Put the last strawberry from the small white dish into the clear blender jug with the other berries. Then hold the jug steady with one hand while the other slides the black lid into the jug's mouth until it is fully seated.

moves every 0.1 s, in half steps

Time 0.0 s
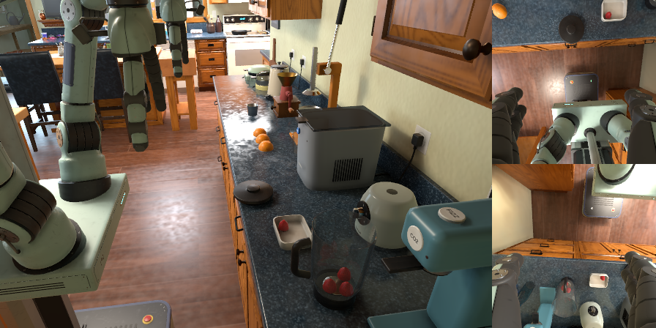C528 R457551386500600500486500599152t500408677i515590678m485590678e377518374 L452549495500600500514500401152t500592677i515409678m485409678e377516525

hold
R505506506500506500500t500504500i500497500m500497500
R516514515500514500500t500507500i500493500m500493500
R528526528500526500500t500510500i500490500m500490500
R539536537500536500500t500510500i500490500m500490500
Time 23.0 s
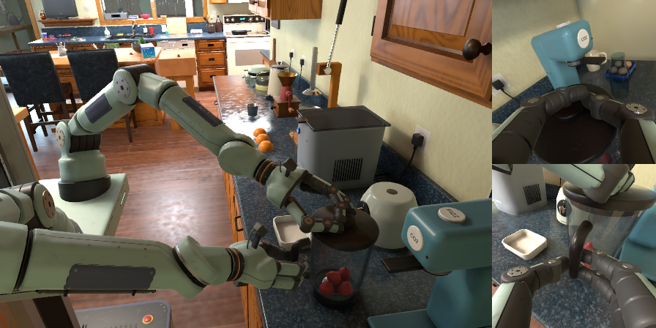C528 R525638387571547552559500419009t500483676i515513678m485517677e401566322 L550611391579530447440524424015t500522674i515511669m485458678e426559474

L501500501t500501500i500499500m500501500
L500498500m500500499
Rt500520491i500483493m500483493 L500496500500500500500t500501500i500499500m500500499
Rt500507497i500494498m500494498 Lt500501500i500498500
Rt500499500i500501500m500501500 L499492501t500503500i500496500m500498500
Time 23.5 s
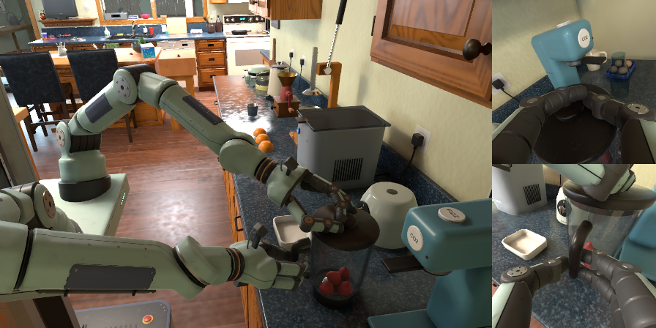C528 R525638387571547552559500419010t500483676i515513678m485517677e401566322 L550611391579531447440524424020t500525675i515510669m485455678e426559474

L499482501t500509501i500486504m500494500
Rm500501500 L499470501t500514501i500475507m500491500
Rt500500499i500500499 L496462504t500514501i500469507m500490500
Rt500498500i500502500m500503500 L488458508t500513501i500468505m500490500
Rt500493500i500509500m500507500 L475460517t500510501i500472503m500491500
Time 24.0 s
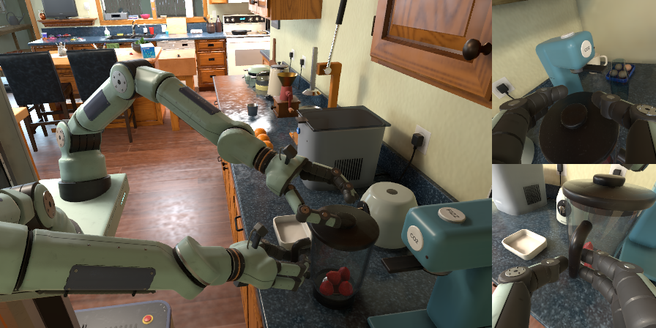C528 R525638387571547552559500419015t500480676i515516678m485519678e401566322 L549603392579531447440524424058t500541676i515477676m485444678e423555475

R497498500t500488500i500516499m500512500 L463466525i500478502m500495500
R488492492t500487501i500515500m500512501 L455470530m500498500
R475484482i500511500m500509500 L449472533t500501500i500493500m500501500
R462474473m500504500 L446474536m500502500
R453470467i500502500 L444474537m500503500
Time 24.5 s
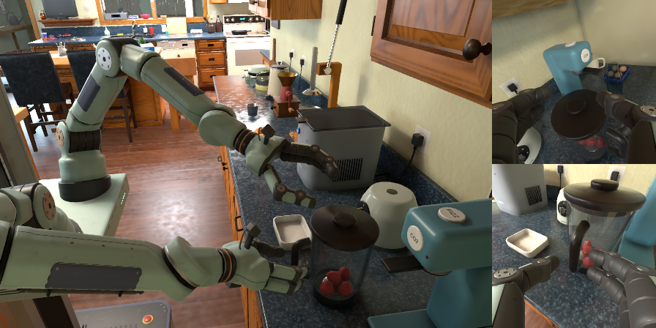C528 R521635383571547552559500419044t500466677i515533678m485533678e395563322 L537595400579531447440524424077t500547677i515455678m485440678e413541483

R451468467 L442472540m500503500
R451468467 L440472538m500503500
R453468467 L452478530m500503500
R455470468 L469486523m500503500
R464476473 L485494511m500503500
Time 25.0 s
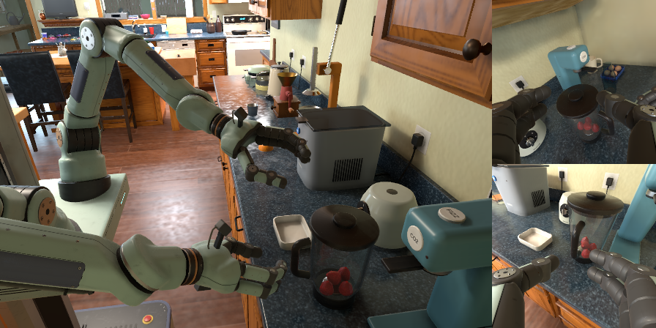C528 R508626374571547552558500419045t500466677i515533678m485533678e379555324 L524589409579531447440524424075t500547677i515455678m485445678e402530491

R474484480 Lm500503500
R485492489 Lm500503500
Lm500503500
Lm500503500
Lm500503500
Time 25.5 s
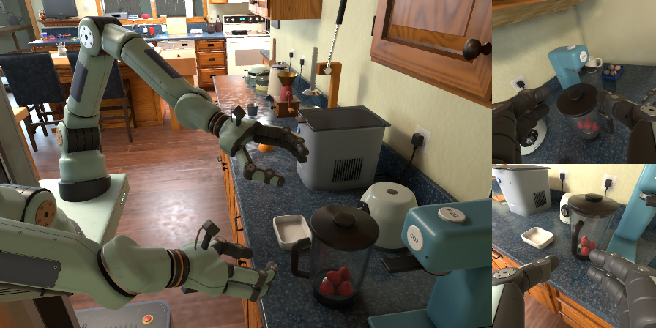C528 R504624371571547552559500419045t500466677i515533678m485533678e375553325 L523589409579531447440524424073t500547677i515455678m485449678e402529491

Lm500504500
hold
Lm500503500
Lm500503500
hold
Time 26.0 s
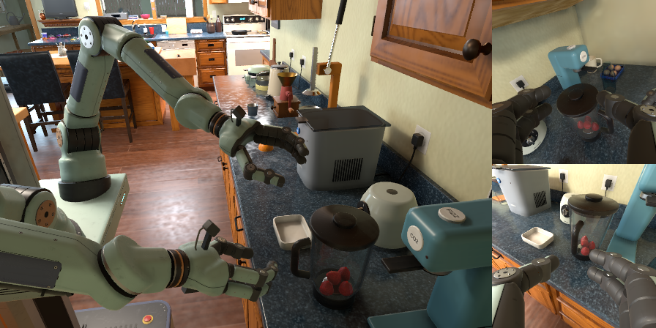C528 R504624371571547552559500419045t500466677i515533678m485533678e375553324 L523589409579531447440524424071t500547677i515455678m485453678e402529491

done
